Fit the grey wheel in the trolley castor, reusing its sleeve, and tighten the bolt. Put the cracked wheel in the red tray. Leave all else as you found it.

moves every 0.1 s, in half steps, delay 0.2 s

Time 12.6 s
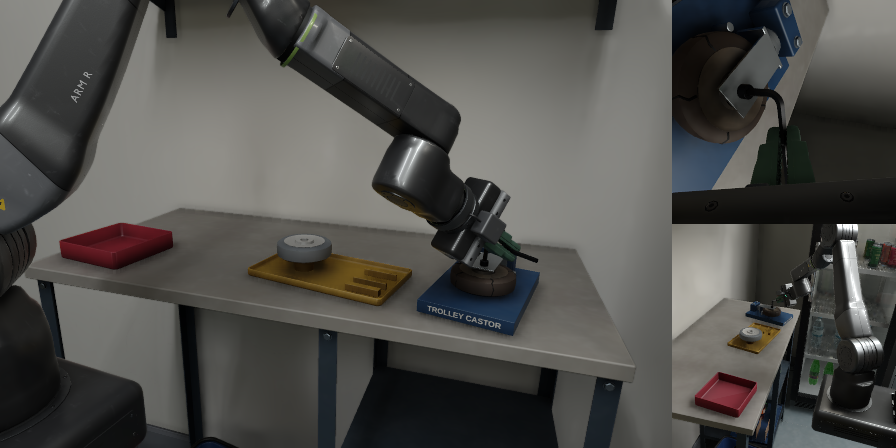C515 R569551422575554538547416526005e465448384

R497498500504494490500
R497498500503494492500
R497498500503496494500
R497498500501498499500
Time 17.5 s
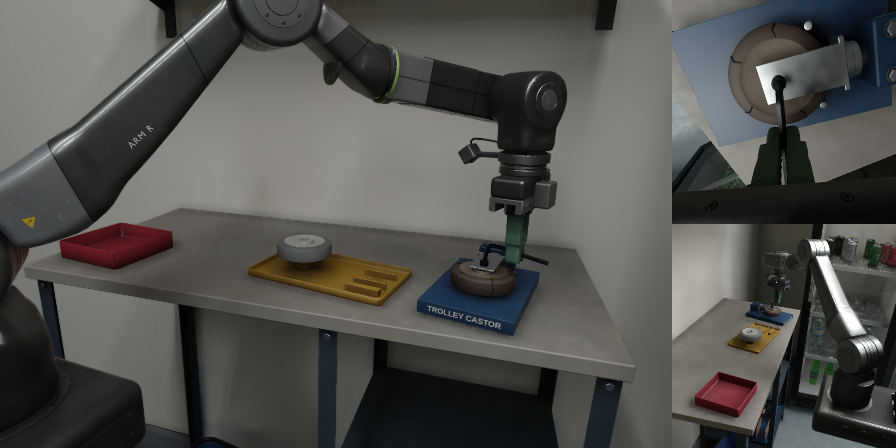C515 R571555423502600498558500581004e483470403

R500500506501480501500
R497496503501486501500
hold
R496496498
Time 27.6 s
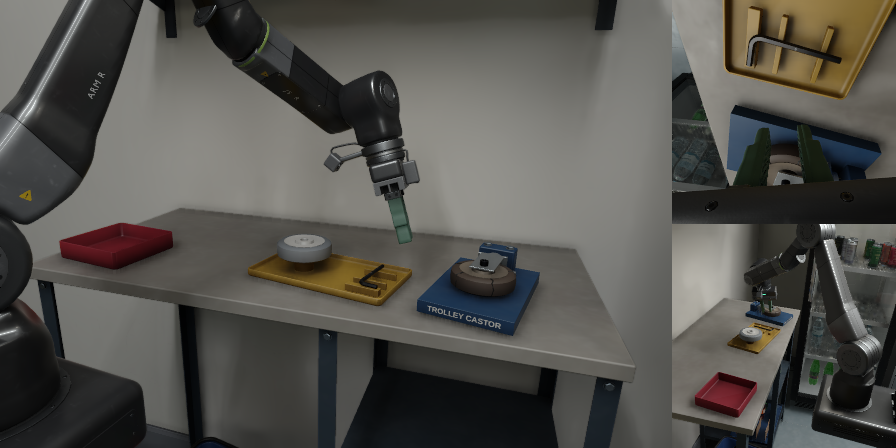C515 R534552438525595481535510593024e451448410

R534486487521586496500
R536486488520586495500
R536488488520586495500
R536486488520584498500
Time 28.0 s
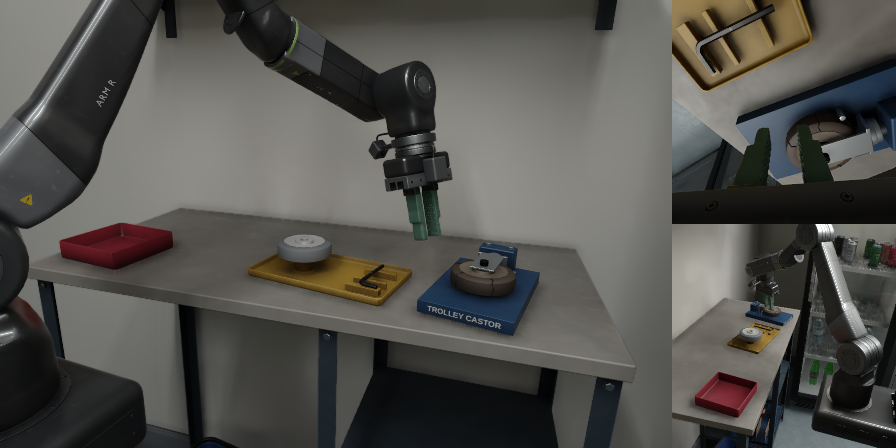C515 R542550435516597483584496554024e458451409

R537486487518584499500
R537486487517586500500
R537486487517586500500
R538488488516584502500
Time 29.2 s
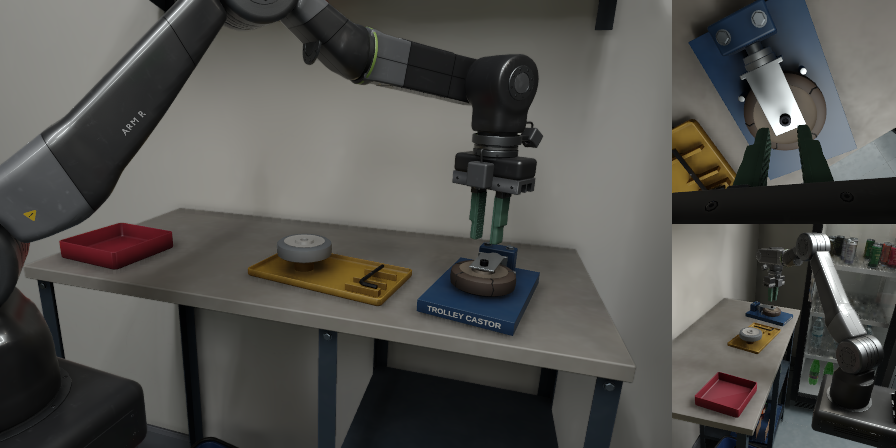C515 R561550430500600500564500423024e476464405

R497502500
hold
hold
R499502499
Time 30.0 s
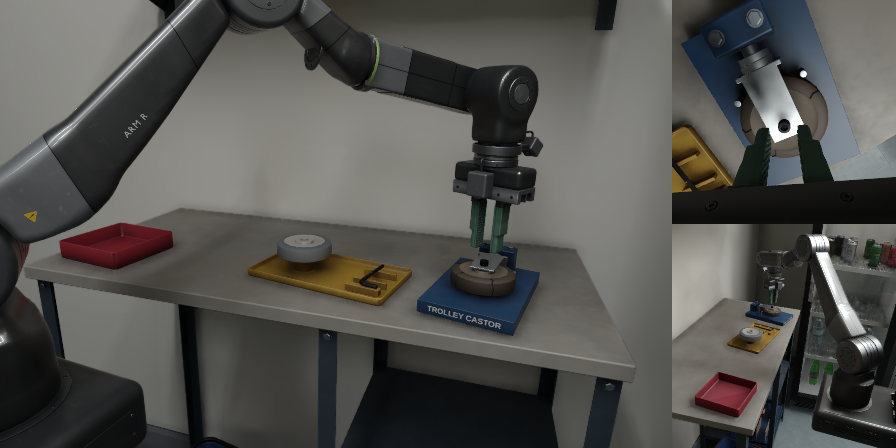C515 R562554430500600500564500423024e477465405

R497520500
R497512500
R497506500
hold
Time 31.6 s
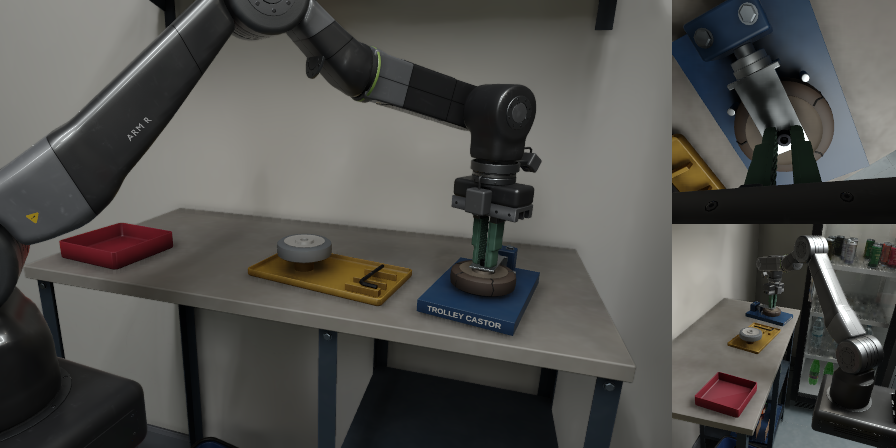C515 R562559430500600500567500425011e478466406

R497498497499380501500
R499498499500380500500
R499498499500378500500
R499498499500380500500
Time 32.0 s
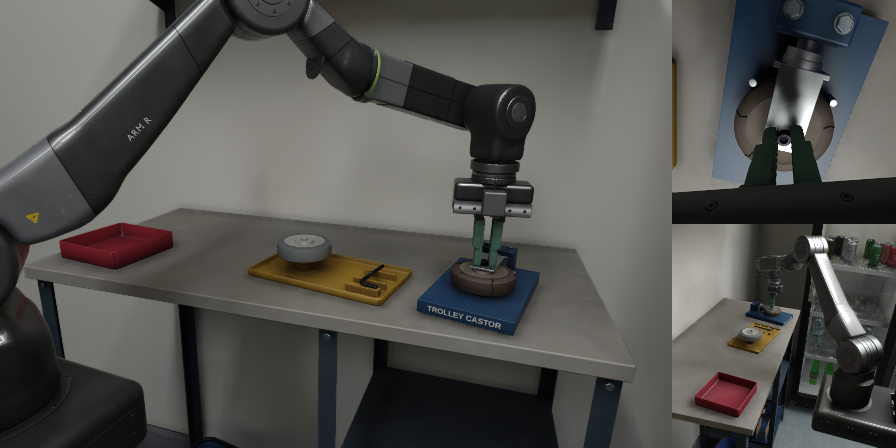C515 R561559430500600500600500503011e478466406

R499498499499380499500
R499498499499380499500
R499498499500380500500
R499498499500380500500
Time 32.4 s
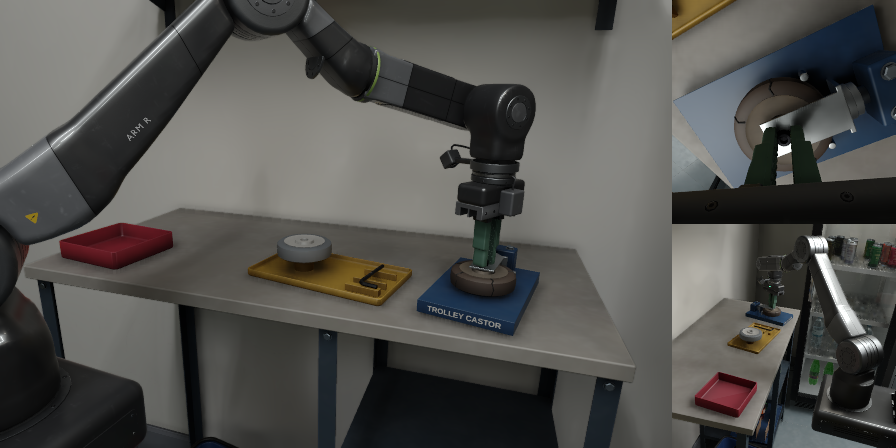C515 R561559430500600500560500580011e478466406

R500498500500380500500
R500498500500380500500
R500498500501380499500
R500498500500380497500
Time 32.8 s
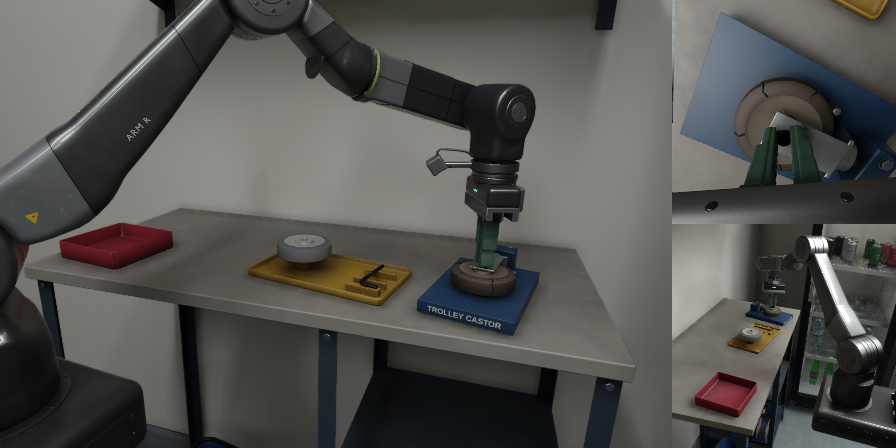C515 R561559430499600500475500597011e478466406

R500498500500380497500
R500498500500380500500
R499498501500380500500
R499498501501378499500
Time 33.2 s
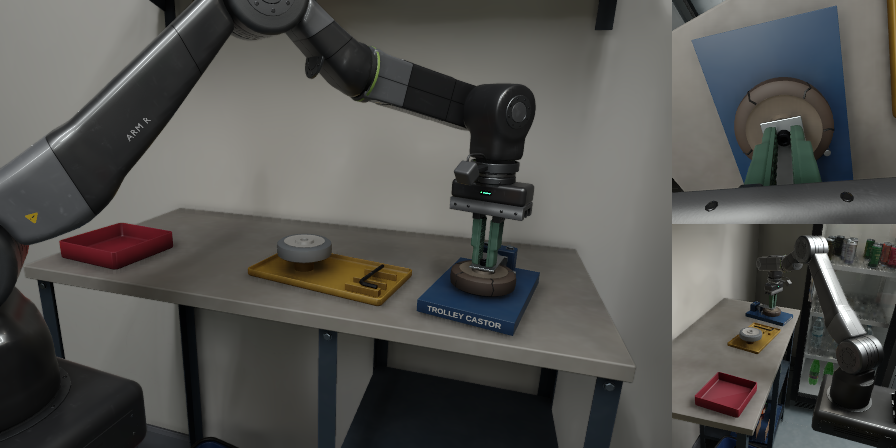C515 R561559429500600500409500541011e478466406

R499498501501378499500
R499498501501380499500
R499498501501380499500
R499498501501380499500
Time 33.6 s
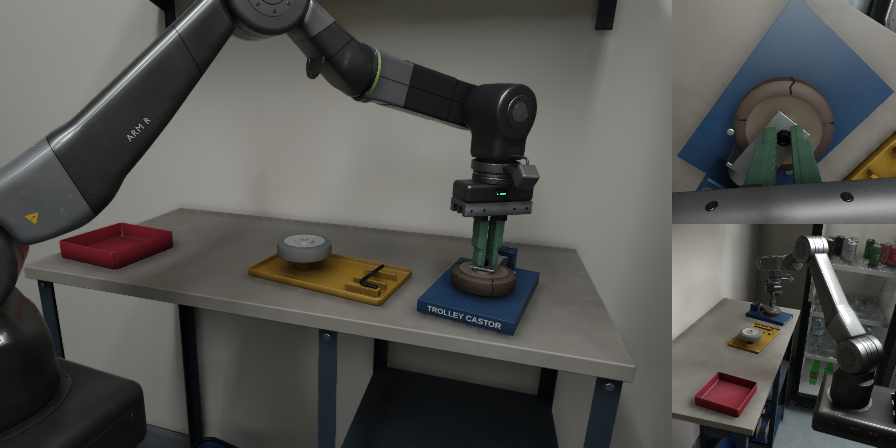C515 R562559429500600500411500454011e478466406

R497498500499380499500
R497498500499380499500
R497498500500388500509
R497498500503428500500
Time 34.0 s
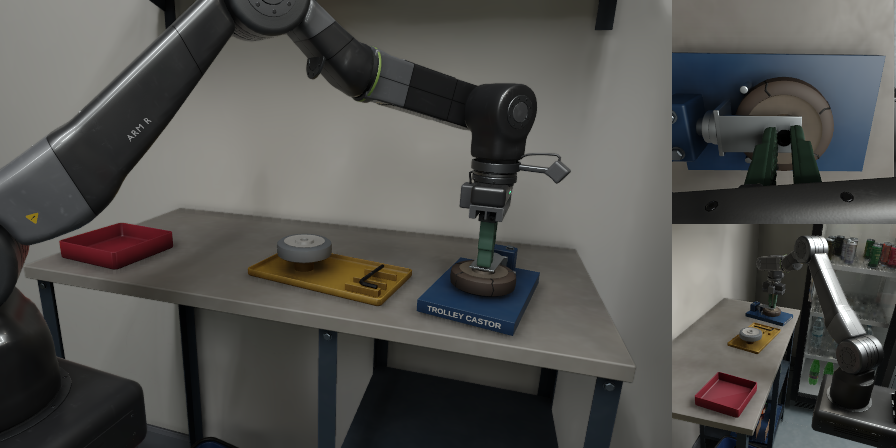C515 R562559430500600499491499400011e478466406

R497498500501470499500
hold
R497496500500500500500
hold
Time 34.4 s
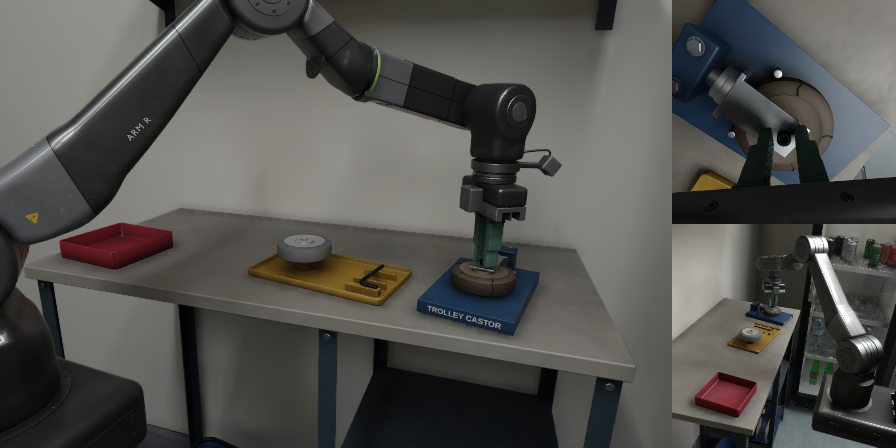C515 R562559430500600500524500403020e478466406

hold
hold
hold
R497498497500550500500
R497498497500600500500
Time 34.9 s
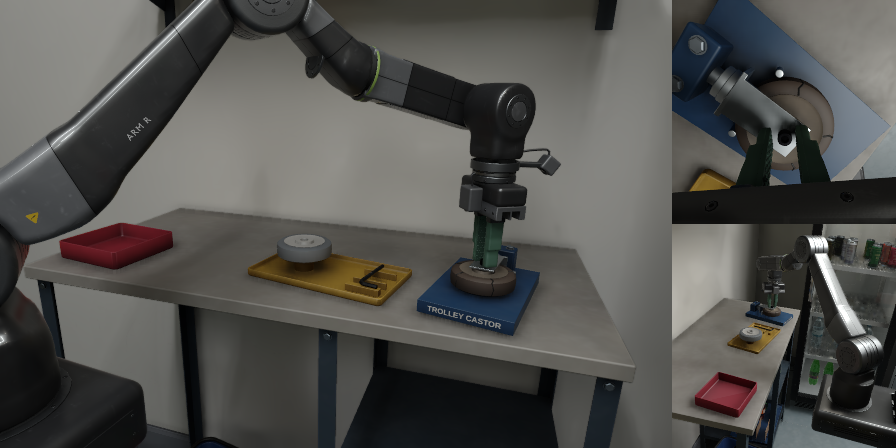C515 R562559430500600500524500403020e478466406

R497498500500618500500
R497498500500618500500
R497498500500620500500
R499498499500620500500
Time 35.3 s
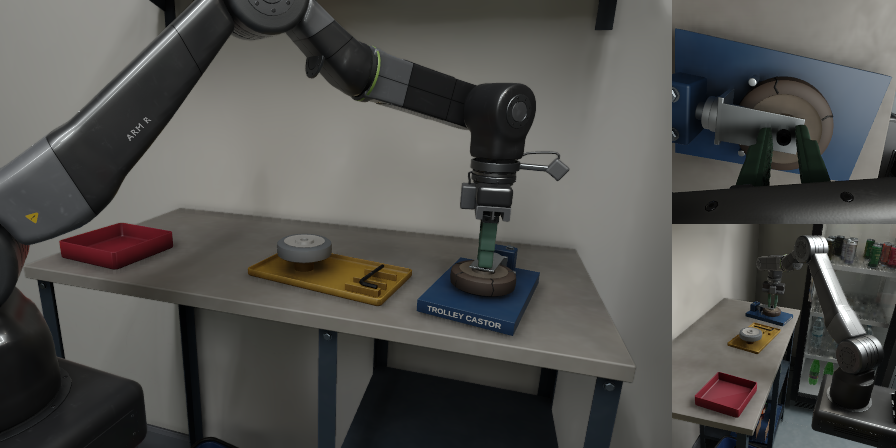C515 R562559430500600500456500410020e478466406

R499498499501620499500
R497498500501620499500
R496498498500620500500
R497498500500620500500
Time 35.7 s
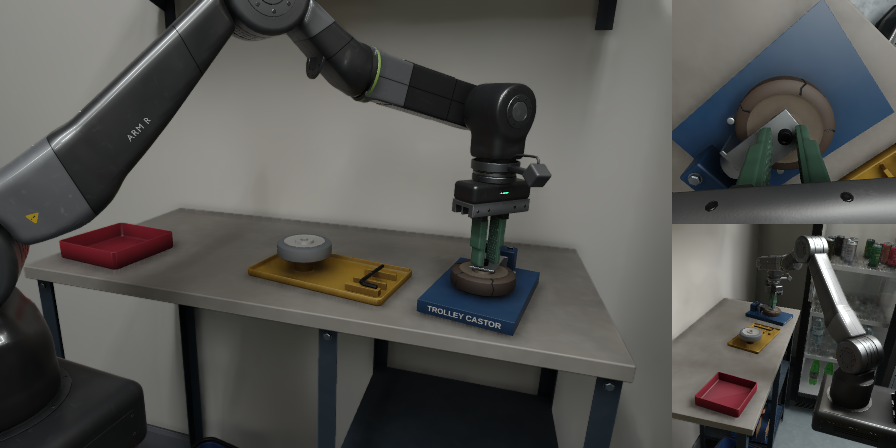C515 R562559430500600500403500478020e478466406

R499498499500620500500
R499498499500620500500
R499498499500620500500
R497498500501620499500
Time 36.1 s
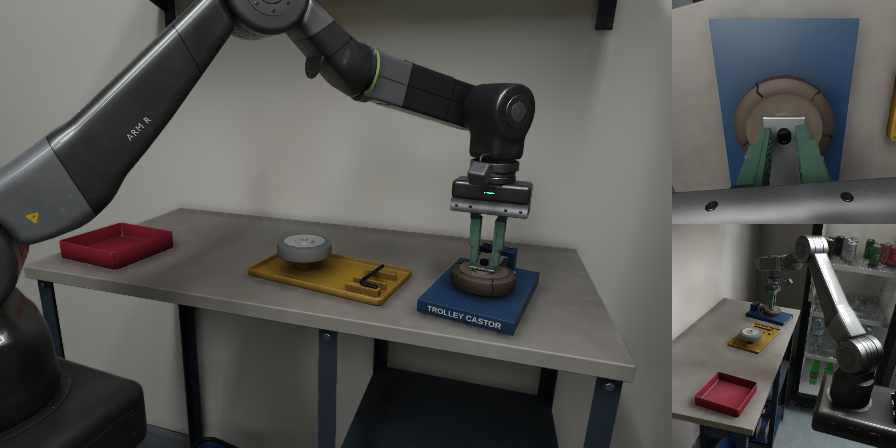C515 R562559430500600500421500562020e478466406

R496498498501620499500
R496498498501620501500
R499498499501620501500
R499498499500620500500
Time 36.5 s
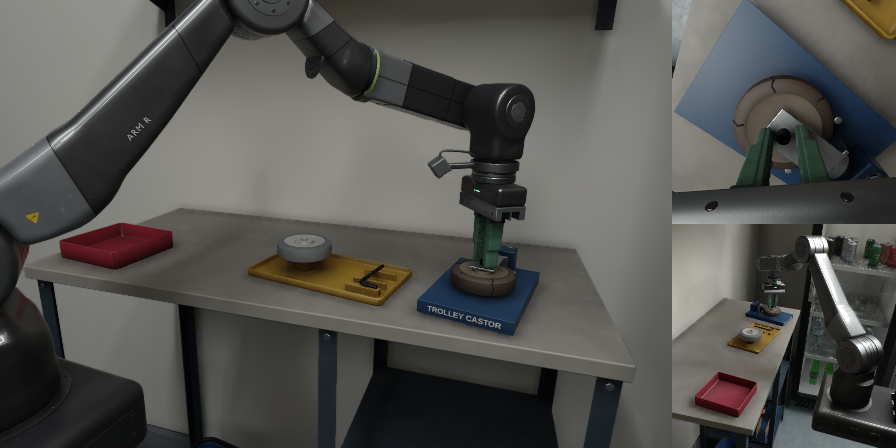C515 R561559430500600500499500600020e478466406

R497498500500620500500
R497498500501620499500
R497498500501620499500
R496496498500620500500
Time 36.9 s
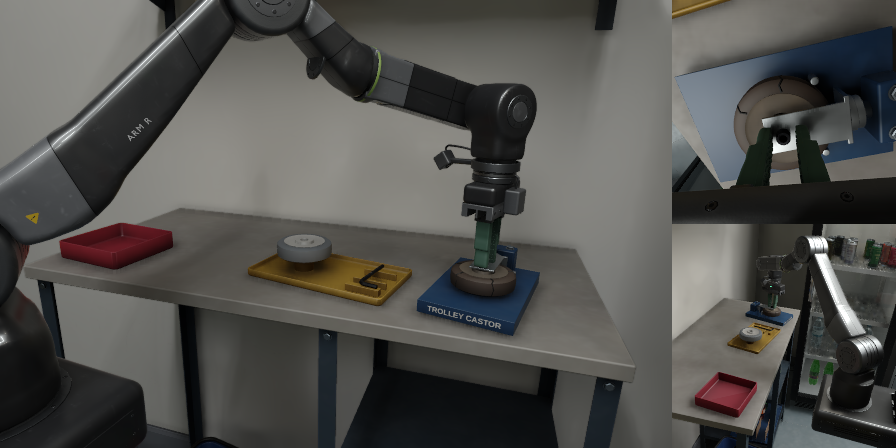C515 R562559430500600500577500563020e478466406

R499496499500620500500
R499498499500620500500
R499498499500620500500
R497498500500614500489
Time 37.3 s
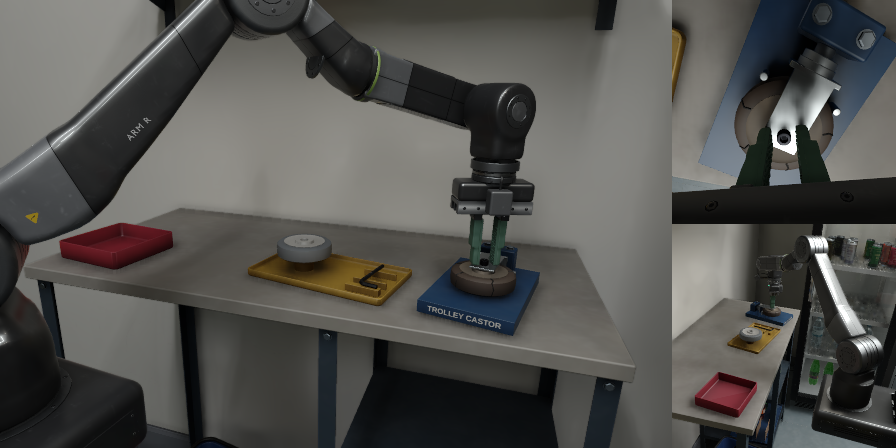C515 R562559430500600500598500480020e478466406

R496498498500574500500
R496498498500528500500
R499498499501506499500
R499498499501494499500
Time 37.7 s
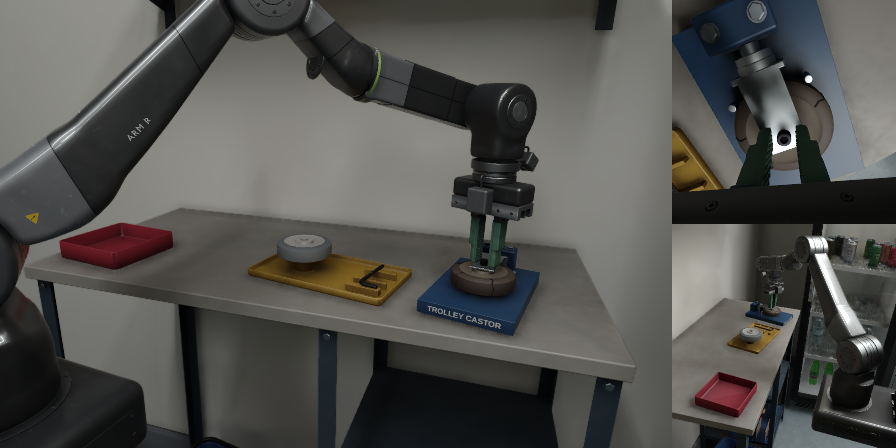C515 R561559430500600500564500423020e478466406

R497498500500450500500
R497498500499404499500
R497498500499384499500
R499498499500380500500
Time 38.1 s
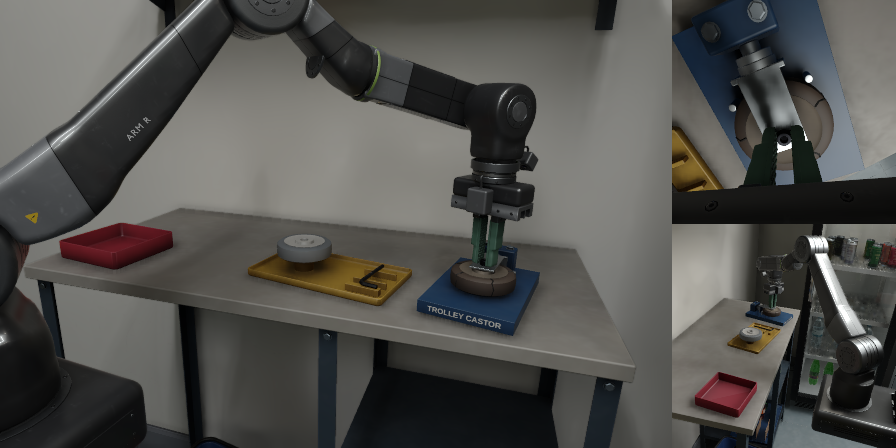C515 R562559430500600500581500441012e478466406

R499498499500380500500
R499498499500380500500
R499498499500380500500
R499498499500380500500
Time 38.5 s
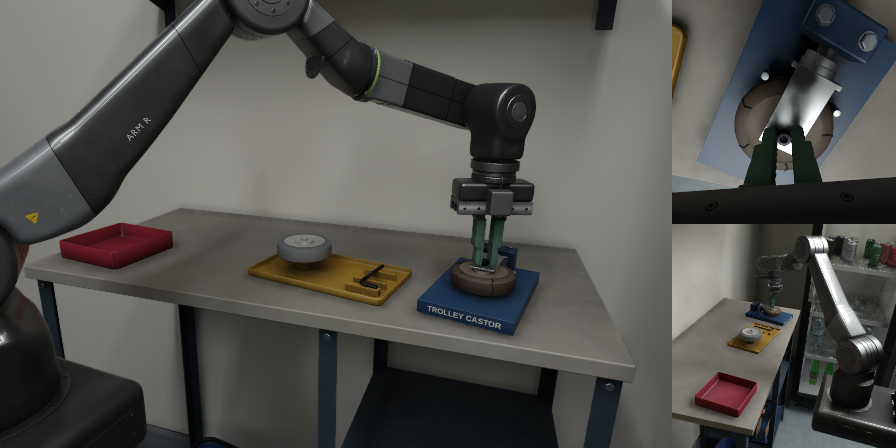C515 R561559430500600500593500536012e478466406

R499498499500380500500
R499498499500380500500
R499498499500380500500
R500498500501380499500
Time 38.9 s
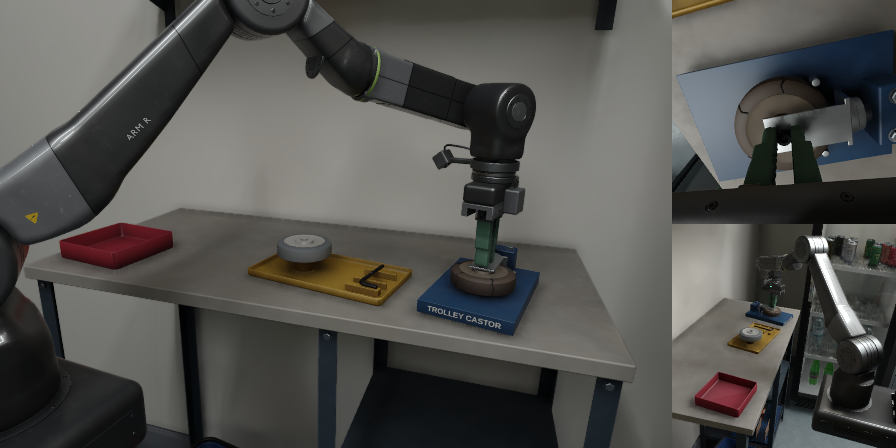C515 R561559430500600500540500591012e478466406

R500498500501380499500
R500498500499380499500
R500498500499380499500
R500498500501380499500
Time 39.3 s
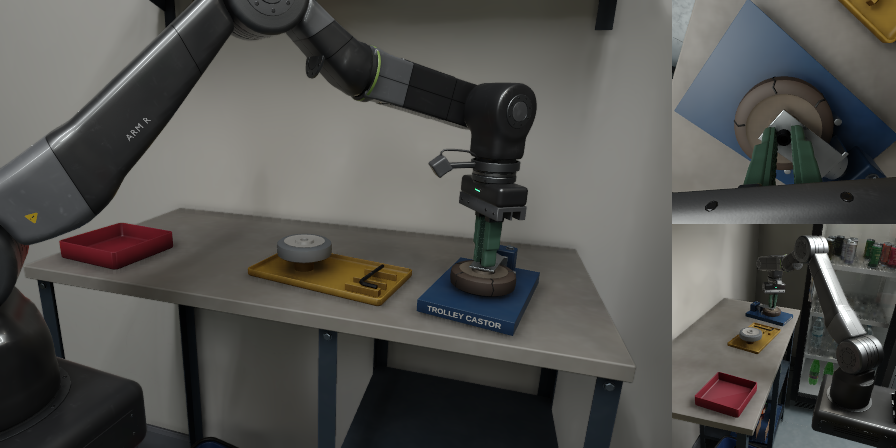C515 R561559430499600500454500589012e478466406

R500498500501380499500
R499498499499380499500
R499498499499380499500
R499498499500380500500
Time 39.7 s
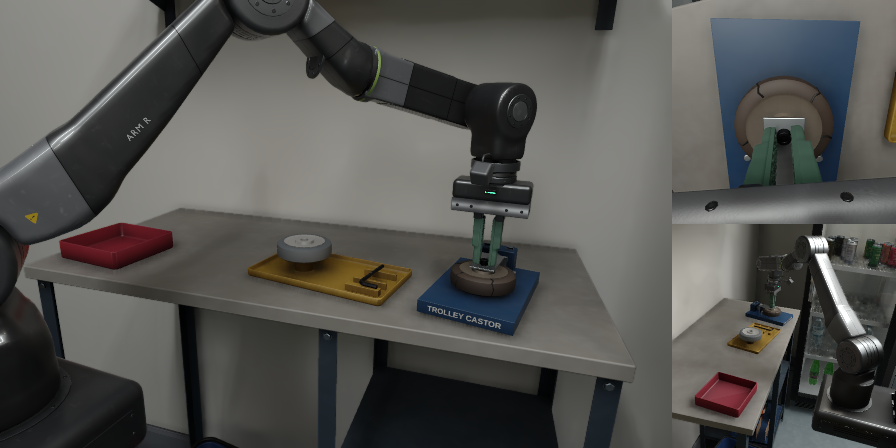C515 R561559430500600500402500520012e478466406

R499498499501380499500
R499498499501380499500
R499498499500380500500
R499498499499380499500
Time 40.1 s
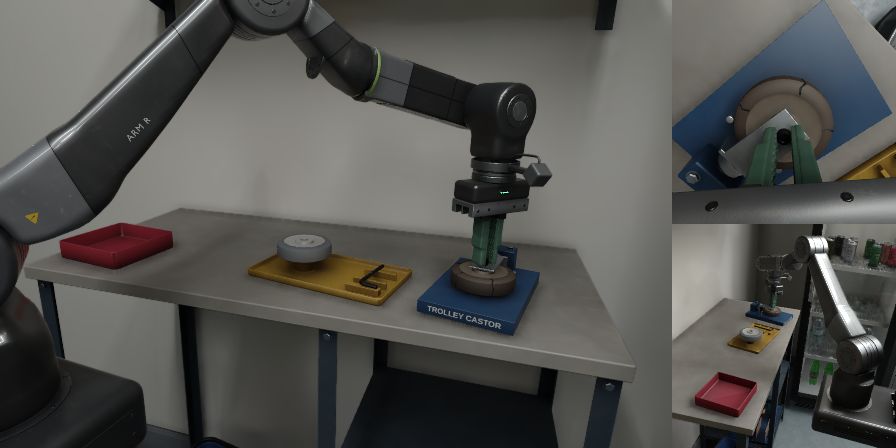C515 R561559430500600500423500436012e478466406

R499498499500380497500
R499498499501388499509
R499498499500426500500
R499498499500470500500
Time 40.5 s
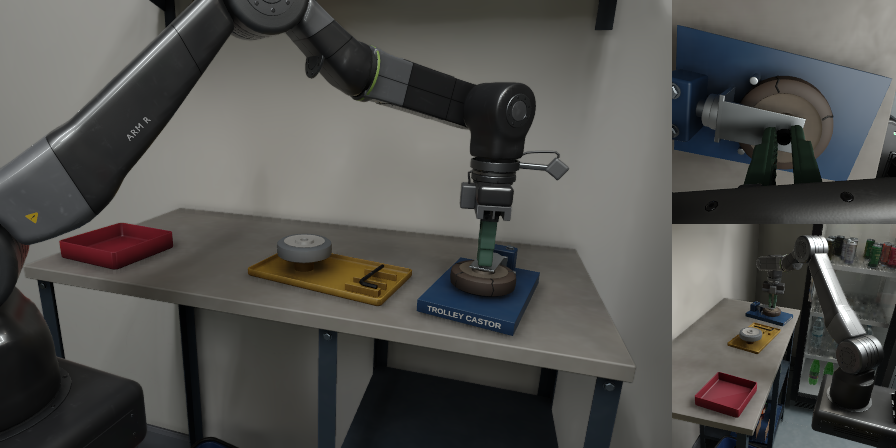C515 R561559430500600500501500400012e478466406

hold
hold
R497498500
hold
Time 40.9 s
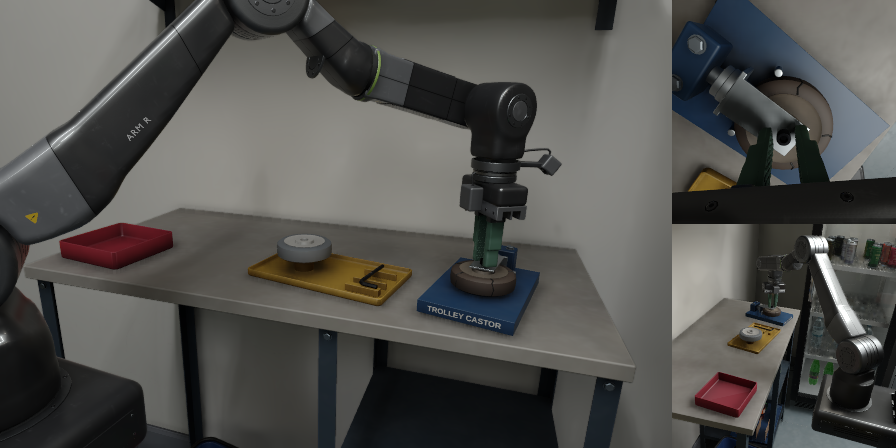C515 R562559430500600500524500403021e478466406

hold
hold
R497498500500548500500
R497498500500598500500
R497498500500618500500
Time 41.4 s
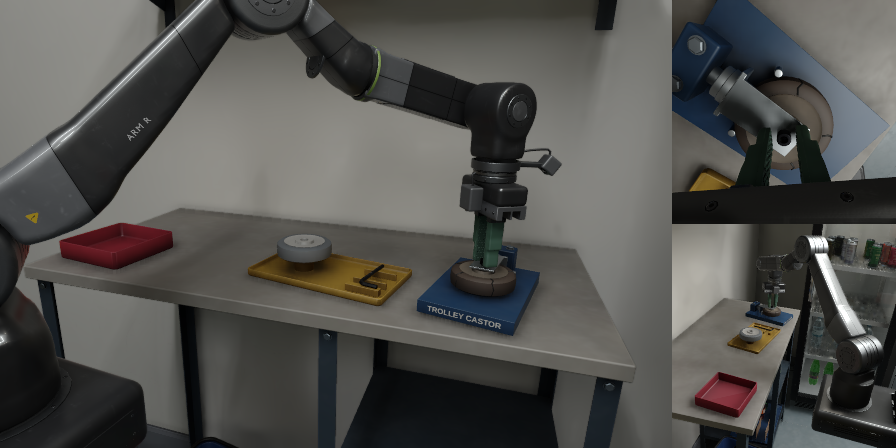C515 R562559430500600500510500401021e478466406

R499498499500620500500
R499498499500620500500
R497498497500620500500
R496498498500620500500
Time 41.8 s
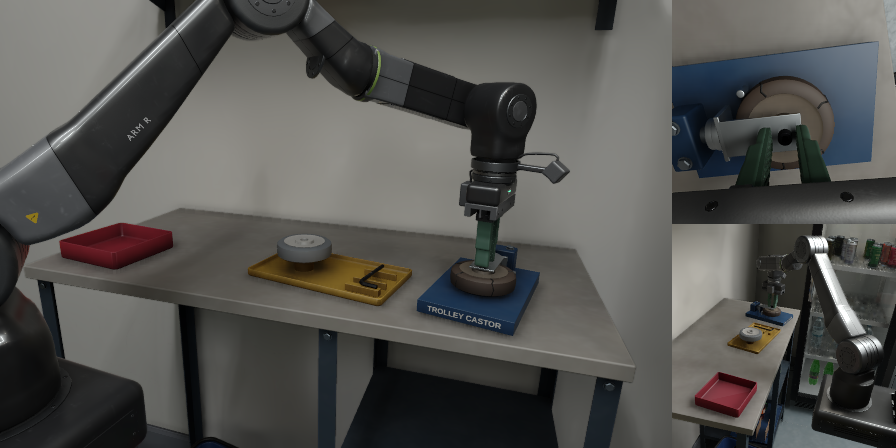C515 R562559430500600500429500429021e478466406

R497496500500620500500
R497496500500620500500
R499498499500620500500
R499498499500622500500
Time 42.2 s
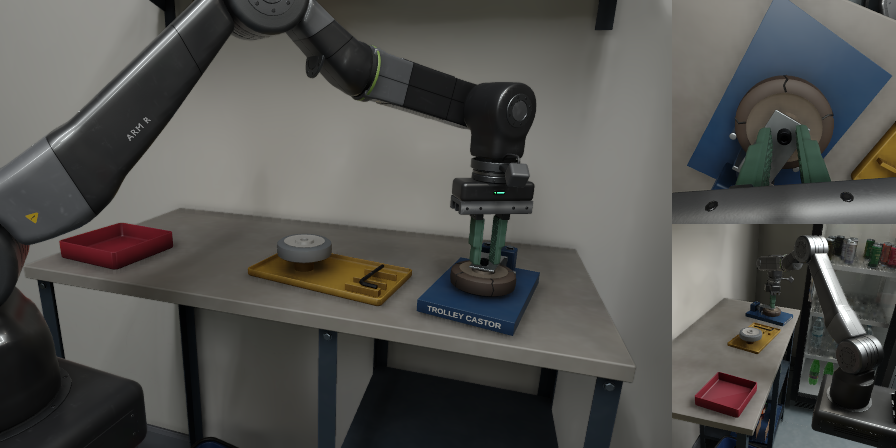C515 R562558430500600500401500511021e478466406

R497498500500622500500
R496498498500620500500
R496498498500620500500
R499498499501620499500
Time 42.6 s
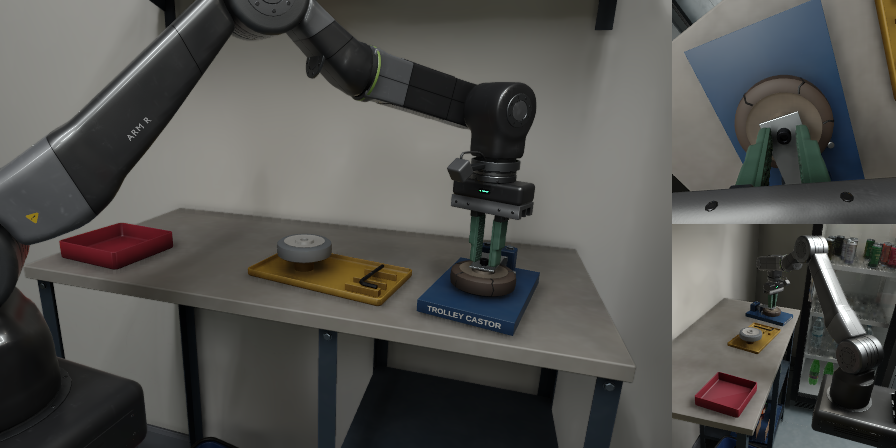C515 R561559430500600500447500584021e478466406

R499498499501620499500
R497498500500620500500
R497498500500620500500
R497498500500620500500
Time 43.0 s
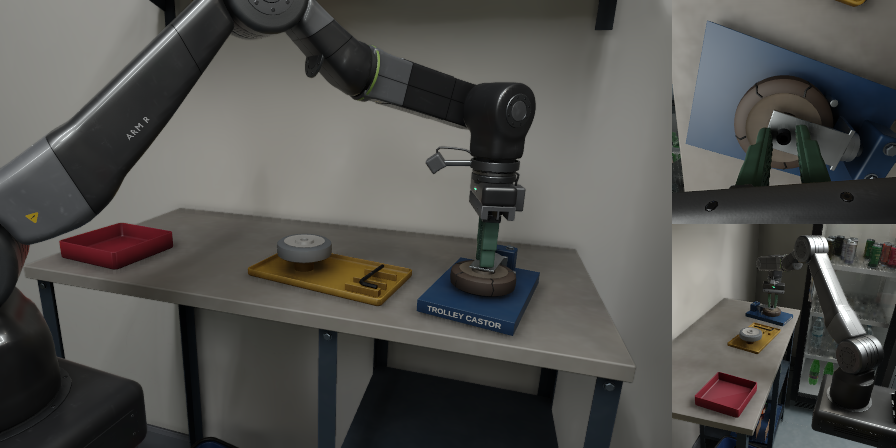C515 R562559430500600500532500595021e478466406

R497498497501620499500
R499498499501620499500
R499496499500620500500
R497498500500620500500
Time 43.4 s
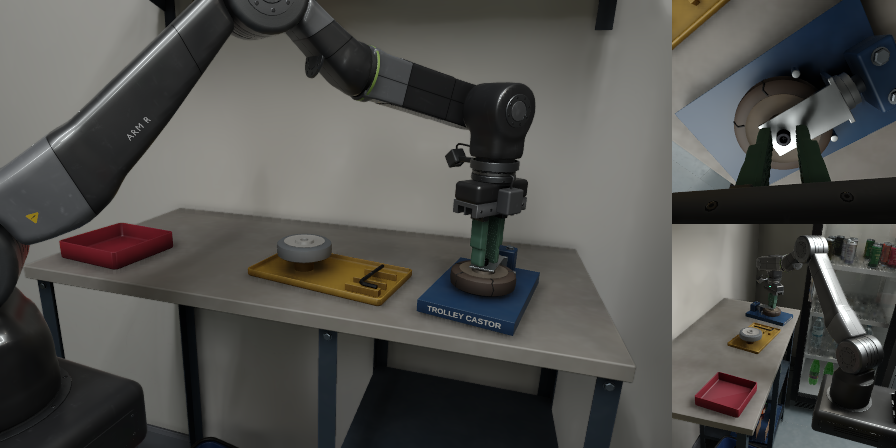C515 R562559430500600500597500523021e478466406

R497498500501620499500
R497498500501620499500
R497498497500612500489
R499498499500572500500
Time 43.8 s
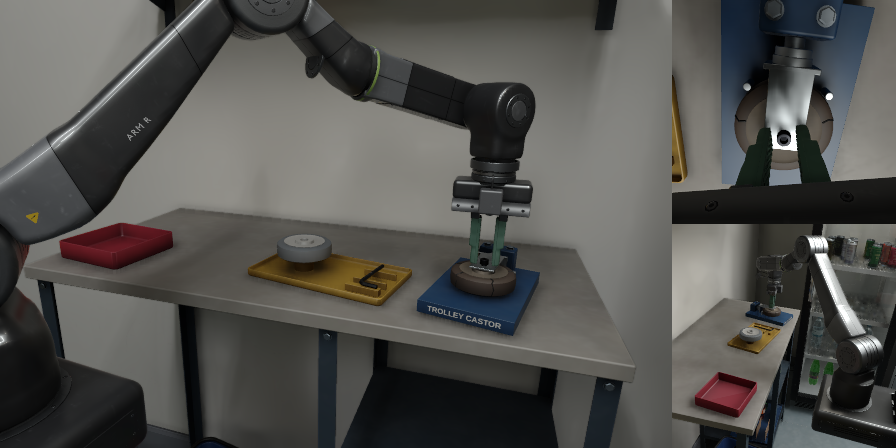C515 R562558430500600500585500448021e478466406

R499498499500530500500
hold
R496498498500492500500
R496498498500450500497
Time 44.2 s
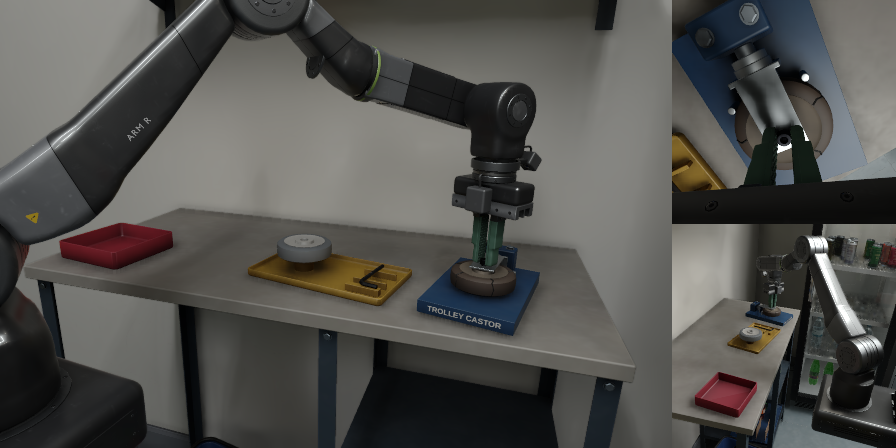C515 R562559430500600500564500423012e478466406

R496498498500406500500
R496498498500384500500
R497498497500380500500
R499498499500380500500
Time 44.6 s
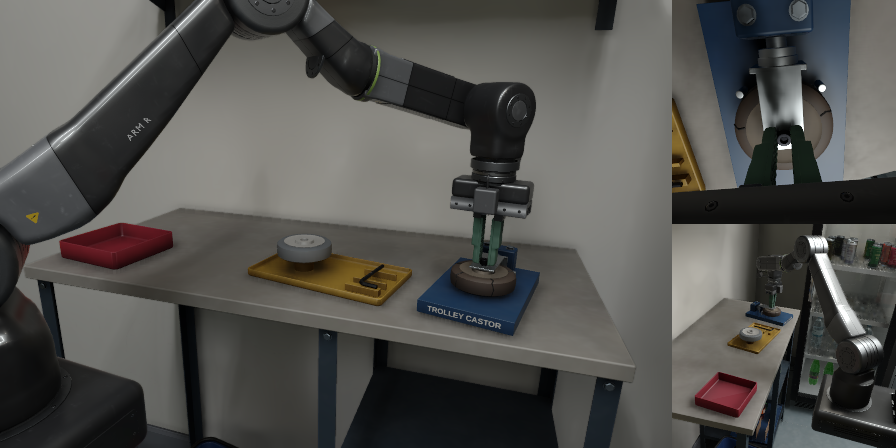C515 R562558430500600500595500470012e478466406

R499498499500380500500
R499498499500380500500
R499498499500380500500
R499498499500380500500
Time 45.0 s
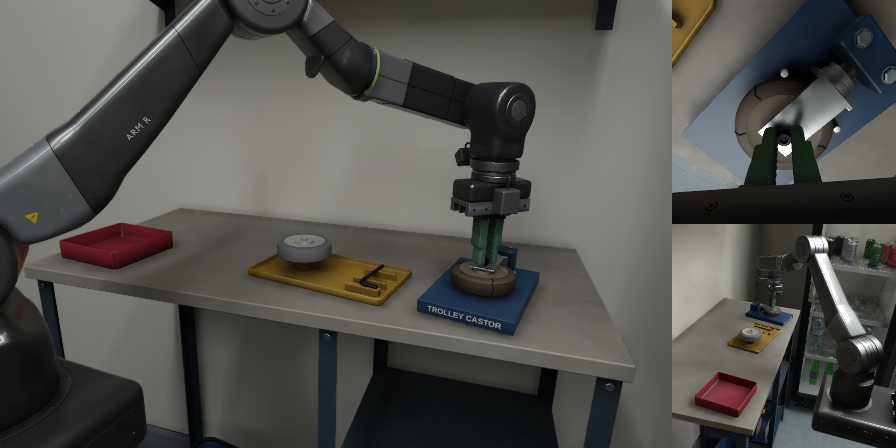C515 R561558430500600500576500565012e478466406

R499498499500380500500
R499498499499380499500
R500498500500378497500
R500498500500378500500
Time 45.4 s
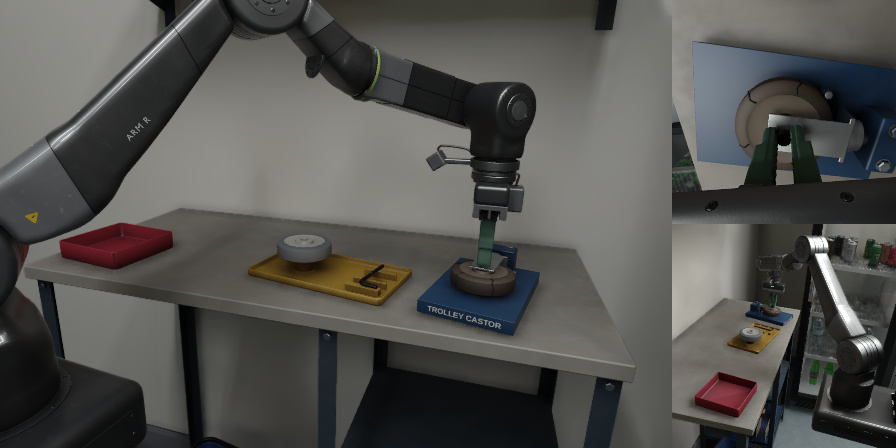C515 R561558430500600500509500600012e478466406

R500498500500380500500
R500498500500380500500
R500498500501380499500
R500498500501380499500
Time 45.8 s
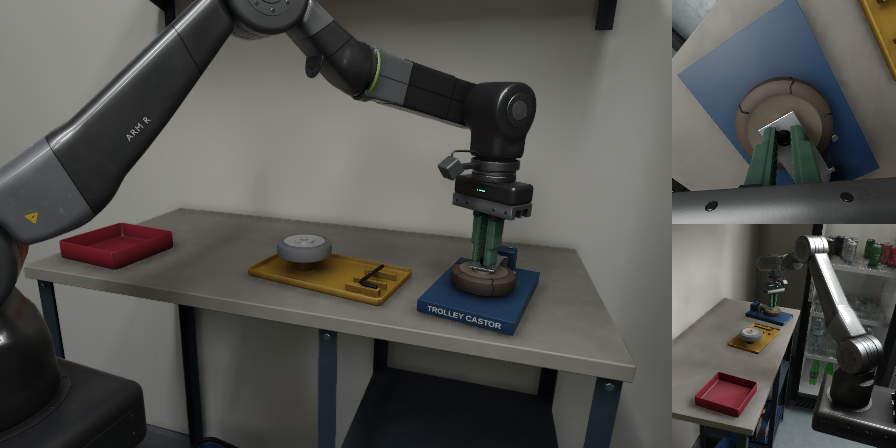C515 R561558429499600500427500569012e478466406

R499498501501380499500
R499498501499380499500
R499498501499380499500
R499498501501380499500
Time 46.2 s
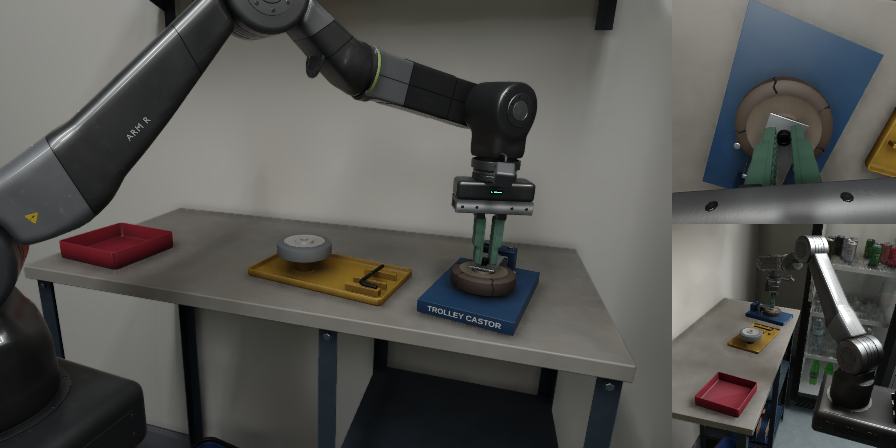C515 R561558429500600500401500487012e478466406

R499498501501380499500
R497498500500380500500
R497498500500380500500
R497498500500380500500
